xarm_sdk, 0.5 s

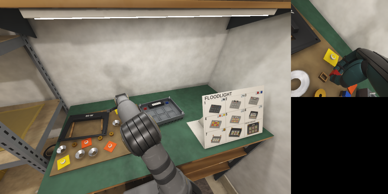R 585 119 63, 0 0 -100, 100 -3 0, 9, tips 13 26 104, 17 49 105, 4 48 106. Base. Camera 22 133 619, 75 -25 -62, -31 -95 0
arm.set_servo_cartesian([584.6, 119.4, 63.1, 180.0, 0.1, 88.4])
arm.set_gripper_position(99)
arm.move_thumb(13.2, 26.5, 104.4)
arm.move_index(17.2, 48.8, 105.1)
arm.move_middle(3.7, 48.0, 106.1)
base.move(0.0, 0.0, 0.0)

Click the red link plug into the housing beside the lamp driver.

arm.set_servo_cartesian([594.2, -17.5, 112.5, 180.0, 0.1, 92.0])
arm.set_gripper_position(0)
arm.move_thumb(13.8, 38.0, 100.9)
arm.move_index(17.0, 42.9, 102.9)
arm.move_middle(3.9, 42.5, 103.9)
base.move(0.1, 0.0, 0.0)
